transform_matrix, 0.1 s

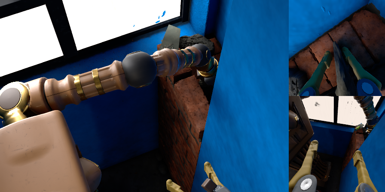R 385 -80 306, -17 89 -42, 98 11 -18, 100. L 673 242 79, 43 -16 -89, -34 -94 0, 29. Camera 183 -370 1366, 15 46 -88, 93 -37 -3
right matrix: 0.118 0.978 -0.175 0.385 0.445 0.105 0.890 -0.080 0.888 -0.182 -0.422 0.306; gripper: 0.100
left matrix: 0.833 -0.344 0.434 0.673 -0.302 -0.939 -0.163 0.242 0.464 0.004 -0.886 0.079; gripper: 0.029

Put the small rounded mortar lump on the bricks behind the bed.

right matrix: 0.117 0.978 -0.174 0.386 0.444 0.105 0.890 -0.079 0.888 -0.182 -0.422 0.306
left matrix: 0.829 -0.345 0.440 0.673 -0.306 -0.939 -0.158 0.245 0.468 -0.004 -0.884 0.077; gripper: 0.060
